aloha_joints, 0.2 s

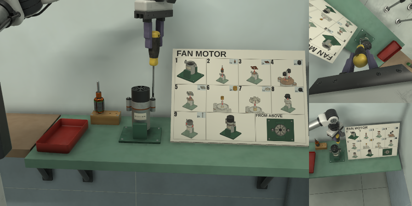R joints 0 110 82 72 73 103 55, 695 -366 301, 0 0 -100, -75 66 0, 33. Torso joints 626. Camera -285 -422 472, 94 5 -34, 6 -100 0
[0.007, 1.920, 1.439, 1.259, 1.275, 1.799, 0.968, 0.30, 0.626]

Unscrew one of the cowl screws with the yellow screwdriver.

[0.006, 1.948, 1.482, 1.254, 1.237, 1.770, 0.458, 0.21, 0.626]
